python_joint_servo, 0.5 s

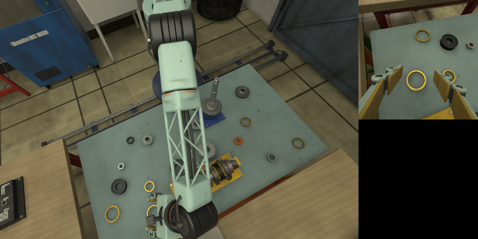R joints 21 76 43 -35 68 -70, 959 -547 820, -22 -48 -85, -91 42 0, 87. Torso joints 153. Camera 1006 -376 1618, -42 14 -90, 45 89 -7
arm.servo_j([0.366, 1.328, 0.747, -0.608, 1.184, -1.230])
arm.gripper.move(0.087)
torso.move(0.153)

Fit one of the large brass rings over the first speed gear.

arm.servo_j([0.367, 1.383, 0.714, -0.613, 1.164, -1.217])
